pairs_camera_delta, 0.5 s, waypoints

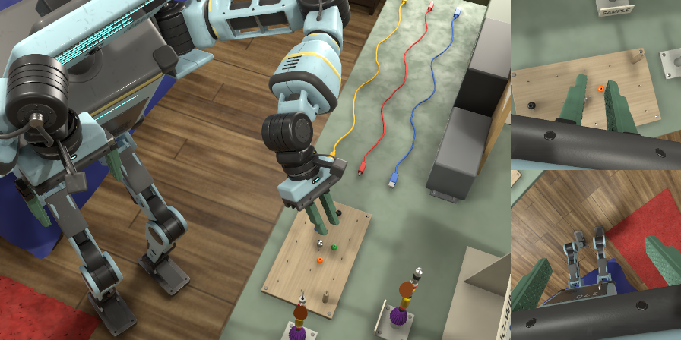R -253 34 887, 1 59 81, -75 53 -38, 110. L 139 104 1191, 39 83 40, -74 54 -40, 23. Base. Camera 1142, -1 -59 -81

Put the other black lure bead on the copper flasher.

R: position x=+0 y=+0 z=+0 rotation rx=+0.0 ry=+0.0 rz=+0.0 | L: position x=+38 y=-31 z=+104 rotation rx=+0.2 ry=-10.6 rz=-14.3 | base forward=+0 left=+0 turn_left=+0.0
